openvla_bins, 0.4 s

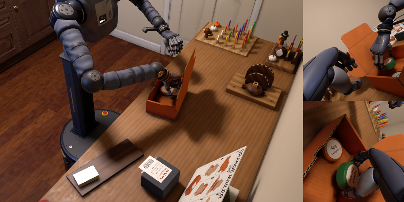R 120 -48 1595, 33 80 50, 44 -59 67, 65, tips 16 4 125, 24 85 126, 6 84 126, -10 43 56, -22 42 51. L 118 -261 1674, 27 96 3, -35 7 94, 30, tips 15 -24 124, 21 -69 125, 4 -69 125, -12 -70 122, -27 -72 109. Base. Camera 1118, 6 -73 -68

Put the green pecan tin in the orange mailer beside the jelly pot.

126 150 149 128 128 128 133 128 128 128 128 128 128 128 128 128 128 128 128 128 128 128 128 128 128 128 128 128 80 128 128 128 128 128 128 128 128 128 128 128 128 128 128 128 128 128 128
